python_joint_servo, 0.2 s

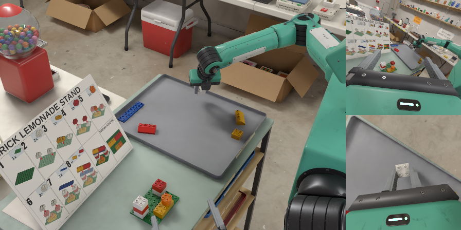R joints 82 59 -92 108 -120 88 107, 596 -386 66, 24 -32 -92, -82 -57 -1, 30. L joints -24 37 64 144 -56 67 -17, 326 340 328, 63 -77 -7, -75 -63 21, 110. Torso joints 585. Camera 118 803 1029, 34 -68 -65, -89 -46 1
right.servo_j([1.423, 1.029, -1.614, 1.879, -2.100, 1.535, 1.868])
right.gripper.move(0.030)
left.servo_j([-0.415, 0.648, 1.114, 2.509, -0.982, 1.168, -0.297])
left.gripper.move(0.110)
torso.move(0.585)

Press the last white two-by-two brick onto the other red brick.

right.servo_j([1.456, 0.959, -1.627, 1.948, -2.082, 1.581, 1.905])
right.gripper.move(0.001)
left.servo_j([-0.414, 0.651, 1.115, 2.509, -0.981, 1.167, -0.294])
torso.move(0.584)
